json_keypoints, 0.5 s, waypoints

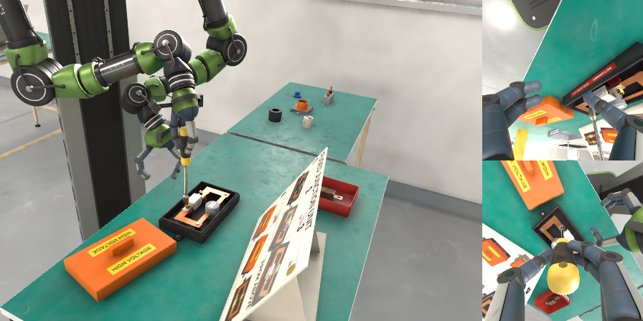R 341 126 232, -1 -1 -100, -100 -2 1, 22, tips 0 -21 145, 12 16 146, -12 20 145. L 225 94 80, 37 -17 -91, 42 91 0, 59, tips 0 39 137, 12 -38 138, -12 -37 138. Base. Camera 1154 -188 685, -75 44 -49, 48 87 6
{"right": {"points": [342.7, 127.3, 352.3, 362.1, 126.9, 232.1, 320.3, 125.9, 232.6], "thumb": [0.0, -20.8, 144.6], "index": [11.5, 16.1, 145.8], "middle": [-11.5, 20.0, 145.4]}, "left": {"points": [180.8, 115.0, 189.4, 241.7, 130.5, 79.7, 208.6, 58.4, 79.9], "thumb": [0.0, 39.0, 137.0], "index": [11.5, -37.6, 138.1], "middle": [-11.5, -37.2, 138.0]}, "base": [0.0, 0.0, 0.000]}

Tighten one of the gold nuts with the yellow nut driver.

{"right": {"points": [343.8, 127.3, 344.7, 355.7, 133.5, 224.7, 331.9, 120.3, 224.8], "thumb": [0.0, 6.8, 131.9], "index": [11.5, -6.0, 135.8], "middle": [-11.5, -2.3, 136.3]}, "left": {"points": [181.0, 115.4, 189.2, 241.8, 130.8, 79.5, 208.8, 58.7, 79.7], "thumb": [0.0, 39.0, 137.1], "index": [11.5, -37.7, 137.7], "middle": [-11.5, -37.8, 137.9]}, "base": [-0.1, 0.1, 0.000]}
